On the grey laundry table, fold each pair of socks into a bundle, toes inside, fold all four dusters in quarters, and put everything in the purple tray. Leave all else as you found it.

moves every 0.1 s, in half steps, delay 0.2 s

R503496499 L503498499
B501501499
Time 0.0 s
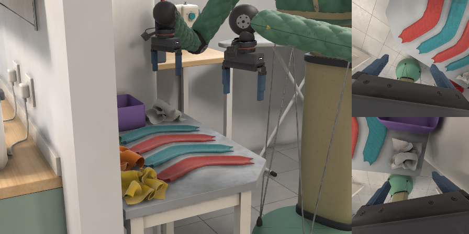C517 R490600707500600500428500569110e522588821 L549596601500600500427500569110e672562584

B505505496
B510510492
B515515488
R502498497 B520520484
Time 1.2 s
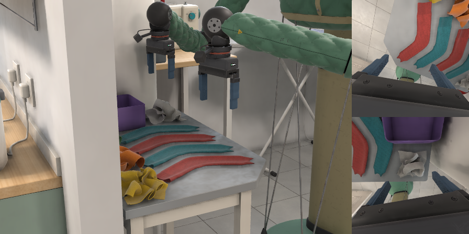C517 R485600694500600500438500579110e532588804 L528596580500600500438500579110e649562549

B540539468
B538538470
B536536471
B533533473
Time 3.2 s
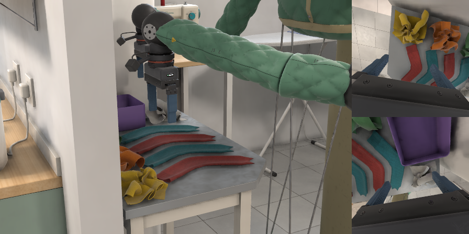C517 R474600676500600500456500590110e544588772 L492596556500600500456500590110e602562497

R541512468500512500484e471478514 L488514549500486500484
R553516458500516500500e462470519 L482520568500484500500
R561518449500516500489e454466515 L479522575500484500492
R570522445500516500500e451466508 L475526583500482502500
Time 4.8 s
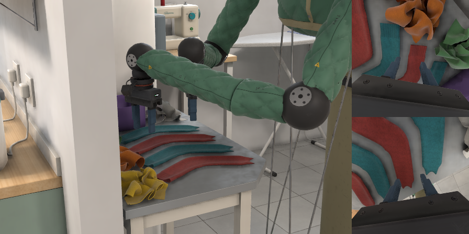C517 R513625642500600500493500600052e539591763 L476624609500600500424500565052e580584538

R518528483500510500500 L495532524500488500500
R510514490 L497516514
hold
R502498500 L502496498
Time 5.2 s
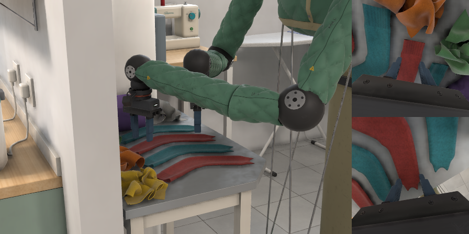C517 R517633637500600500501500600046e545595759 L474633615501600500419501558046e579588546

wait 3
L504496499
R504494499 L505494497
hold
hold
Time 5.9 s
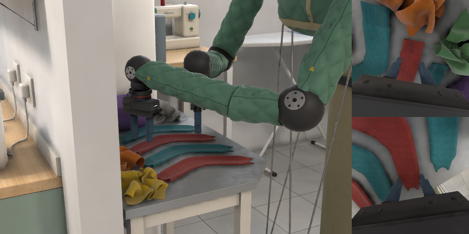C517 R517633638500600500501500600046e545596759 L474633616500600500419500558046e579588547

hold
R502506498 L502506500
R502516498500502502500 L502514502e495498503
R502522498 L502520502e495500503
R500522498 L500522500e497500505
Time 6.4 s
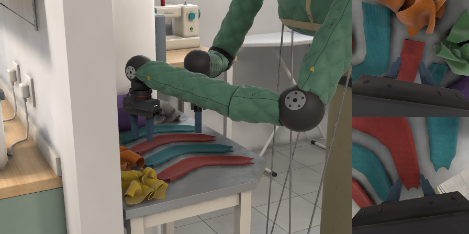C517 R517633637500600500501500600046e545596759 L474633615500600500419500558046e579588547

R500520498 L500522500502500502500
R502514498 L500516500
R502508498 L502506500
hold
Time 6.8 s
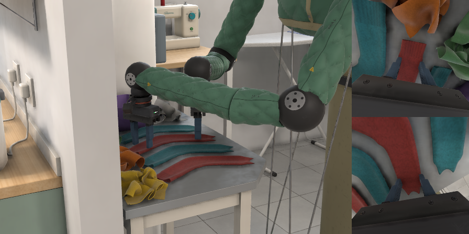C517 R517639637500600500502500600046e547596759 L473639616500600500419500558046e580588547

hold
hold
R502498498 L502500500
R502500498500500500490 L502502498500500500490
hold
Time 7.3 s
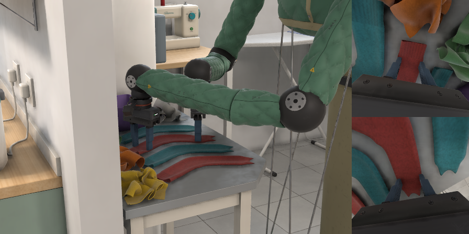C517 R517640637499600500502500600046e547596759 L473640616499600500419499558046e580589547

hold
hold
R502500500500500500490 L502498500500500500490
L502498500500500500490
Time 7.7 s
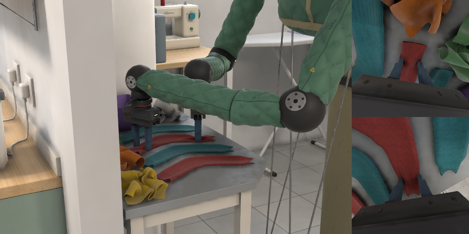C517 R517640637500600500502500600036e547596759 L473640616500600500419499558036e580589547

hold
hold
R502498498500500500490 L502498498500500500490
R502498498500500500490 L502498498500500500490
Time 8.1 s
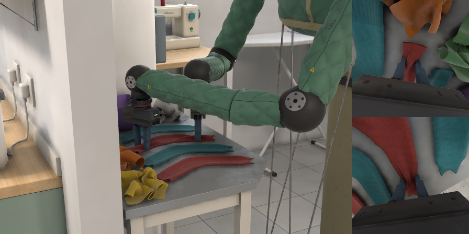C517 R517640637500600500502500600027e547596759 L473640616500600500419500558026e580589547

L502498498500500500490
hold
R502498500500500500492 L502498500500500500492
hold
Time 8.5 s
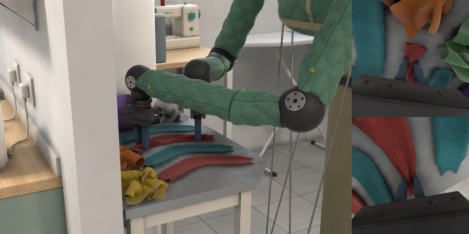C517 R517640637500600500502500600017e547596759 L473640616500600500419500558016e580589547

L502498500500500502503
L502498498
hold
R502498498500500502495 L502498498500500500495
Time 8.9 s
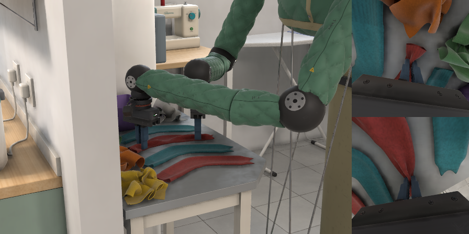C517 R517640637500600500502500600007e547596759 L473640616499600500419500558009e580589548

L502498500500500500495
L502498500500500500495
hold
hold
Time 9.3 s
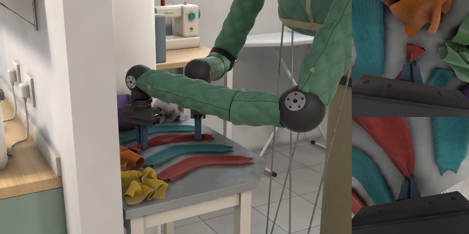C517 R517640637499600499502501600004e547596759 L473640616499600500419500558004e580589548

hold
L502498498500500500490
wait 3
R505480497 L505480495
R506460493 L506460493
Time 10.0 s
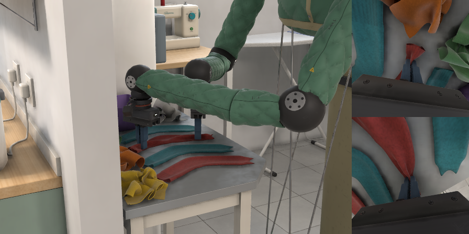C517 R517640637499600500502500600004e547596759 L473640616500600500419500558003e580589548

R506446491 L506446491
R508442489e477500481 L508442489
R511450488 L509448487
R512462482 L509460484
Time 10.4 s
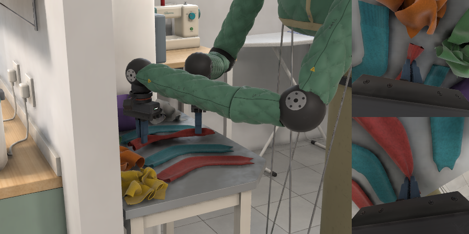C517 R518633636499600499502501600004e546597757 L474634615500600500419500558003e580588546

R516474471 L516474471e505490475
R523486458 L523484456e517490465
R533492437 L533492437e532494453
R541494421 L540494422e544494446
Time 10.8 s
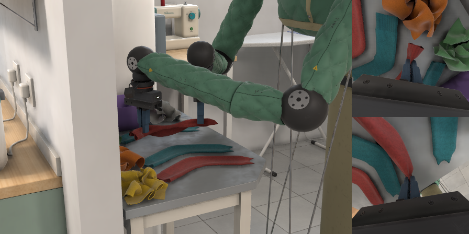C517 R520625632499600499502501600004e544598752 L476625611500600500419500558003e581586541

R544494413 L544494413e551492441
R547494412 L545494411e553488439
R543496417 L545498417e552488445
R537498428 L539498428e544488454
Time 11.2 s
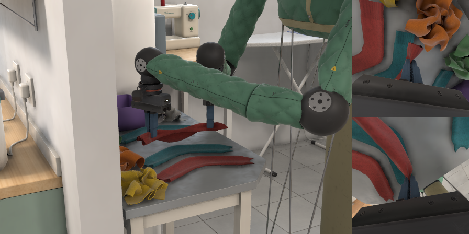C517 R526624619499600500502500600004e545603736 L482624598499600500419499558003e590585529

R533502437 L533500437e539488459
R529506447 L527506446
R526510452 L524512452
R523514456 L523516456
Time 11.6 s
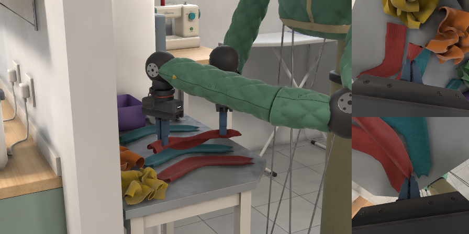C517 R535624600499600500502500600004e547607719 L492624579499600500419499558003e602583518

R519514465 L521514466
R515510475 L515510475
R509504487 L508504489
L502500498
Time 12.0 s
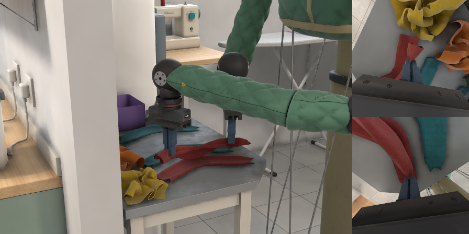C517 R540627590499600500502500600004e550609710 L497628569500600500419500558003e609581513

hold
hold
hold
hold
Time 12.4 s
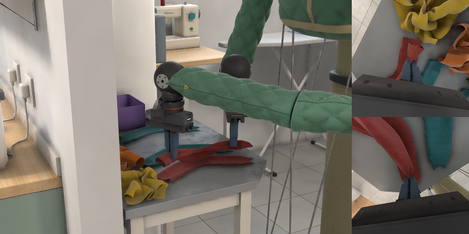C517 R541628588499600500502500600004e551609709 L498628567500600500419500558003e611581512

R500498502 L502498502
L499498504
hold
R501498504
hold
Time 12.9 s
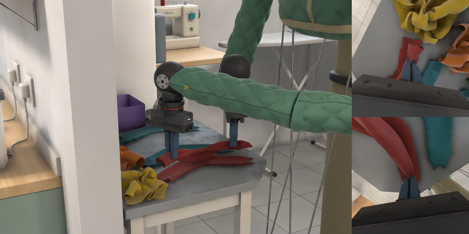C517 R541628588499600500502500600004e551609709 L497629567500600500419500558003e611581512

hold
hold
R495496513 L495496515
R489494526e486494518 L490494529
R487494532e485494523 L487492532
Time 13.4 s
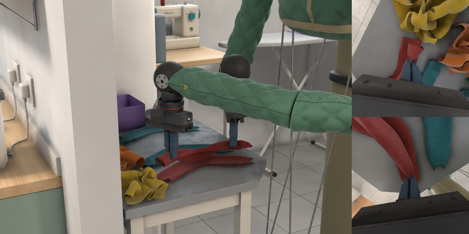C517 R541628588499600500502500600004e551609709 L497629567500600500419500558003e611581512

R489496526e489494516 L489494526
R495504513 L493504513
R502514500 L500512502
R505522495 L505520495
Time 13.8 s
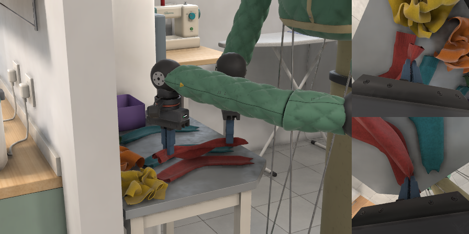C517 R538628594499600500502500600004e549608714 L495628573500600500419500558003e607582516

R506524493 L506524493
R506522491 L506524489
R507520487 L509520487
R509516484 L511516484
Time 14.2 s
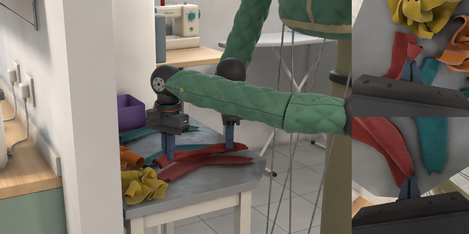C517 R539632593499600500502500600004e550609714 L495632572500600500419500558003e608583516

R512514482 L512514482e508494489
R511512484 L509512484
R509510487 L507508487
hold
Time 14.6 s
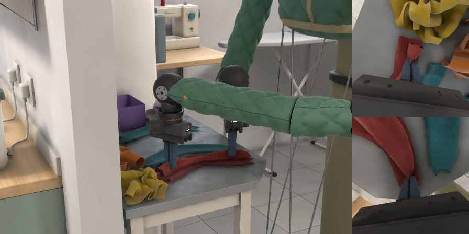C517 R540636590499600500502500600004e552609712 L497636569500600500419500558003e611583514

L502498500
R500498502
hold
hold
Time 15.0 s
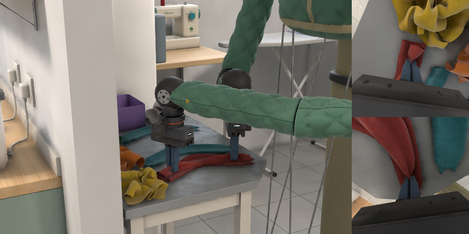C517 R542638587499600500502500600004e552610710 L498638566500600500419500558003e612583513

hold
R502498502500500500512 L502496502500500500512
hold
L500498502
hold
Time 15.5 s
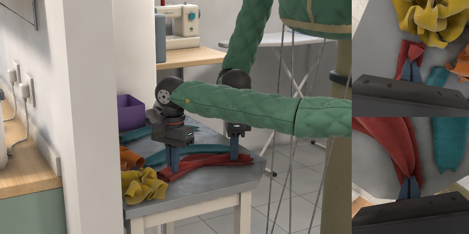C517 R542638587499600500502500600013e552610710 L498638566500600500419500558005e613583513

R500496502500500500516 L502496502500500500517
L502496502
R502498500500500500516 L502498502500500500516
hold
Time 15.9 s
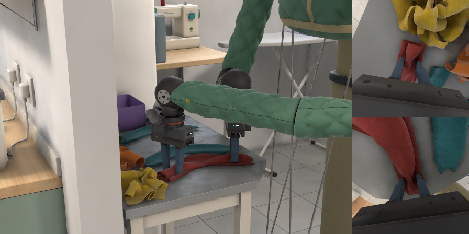C517 R541638587499600500502500600032e552610710 L498638566500600500419500558032e613583513

R502498502500500500511 L500496502500500500511
R502490502 L500490500
R504480503500500500511 L498482498500500500511
R507474504 L497474495
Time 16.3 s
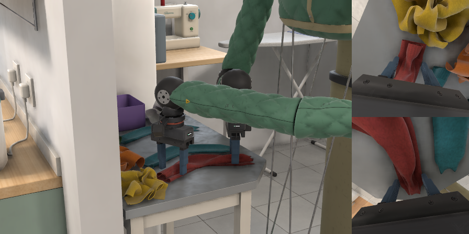C517 R542638587499600500502500600059e552610710 L498638566500600501419500558059e613583514

R511474504500500500505 L497472493500500500505
R518478504 L494476489
R524486503500500500505e499500494 L488486481500500500505
R526492503 L484492478
